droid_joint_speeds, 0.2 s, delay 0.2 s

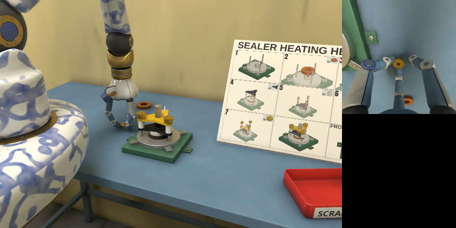R joints 6 42 6 122 -13 17 -50, 432 -7 18, -1 0 -100, 50 87 0, 20, tips 0 -19 147, 16 9 147, -15 8 146. Torso joints 584. Base. Camera -280 -458 404, 85 35 -39, 38 -92 0

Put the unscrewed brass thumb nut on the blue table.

[-0.01, 0.04, -0.01, -0.01, 0.00, -0.03, 0.01, 0.97, 0.000, 0.000, 0.000, 0.000, 0.000, 0.000, 0.000, 0.000, 0.000, 0.000, 0.000, 0.000, 0.00]
